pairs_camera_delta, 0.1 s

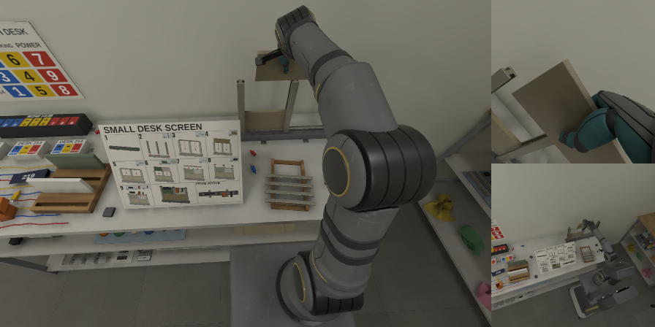R 116 -284 614, 20 37 91, -3 -92 38, 8, tips 13 28 104, 19 48 106, 4 49 105. Base. Camera 694, 0 -59 -81

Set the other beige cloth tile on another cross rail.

position x=+0 y=+0 z=+0 grip=-8 thumb thumb_x=+1 thumb_y=+8 thumb_z=-2 index index_x=-1 index_y=-7 index_z=-3 middle middle_x=+0 middle_y=-2 middle_z=-1 | base forward=+12 left=-43 turn_left=+0.1
